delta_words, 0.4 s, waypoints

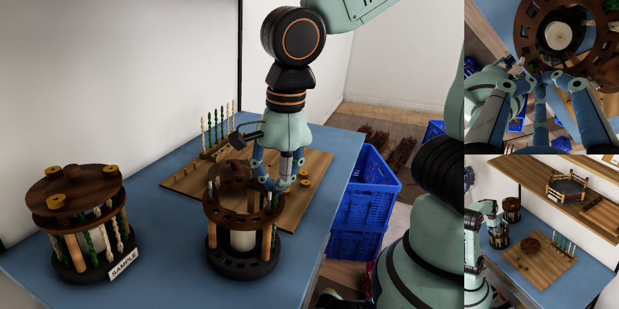R 82 286 424, 0 100 3, -5 -3 100, 2, tips 0 -7 146, 10 3 146, -10 3 146. Base. Camera 1258, 0 47 88, 100 0 0

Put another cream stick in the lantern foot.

R down 2 away 4 ccw 16 close 2t500503499i493498496m507497496 B500500500
